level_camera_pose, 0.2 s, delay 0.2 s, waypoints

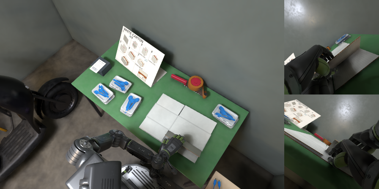R 71 1292 305, 30 67 68, 29 -74 60, 6, tips 15 40 123, 21 61 126, 4 61 125, -13 62 122, -28 64 109. L 159 1242 283, 39 84 38, -61 54 -58, 36, tips 15 -21 125, 21 -72 125, 4 -72 125, -12 -73 122, -28 -75 109. Base. Camera 1311, -6 89 46, 100 7 0
R518823326530567568529426560006t500500500i500500500m500500500r500500500l500500500 L540811321539584538439554442036t500500500i500500500m500500500r500500500l500500500 B500500500

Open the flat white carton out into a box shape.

R518824326531567567530426561029t499476503 L540811321539584538439554442022t500491500i500508500m500507500r500510500l500508500
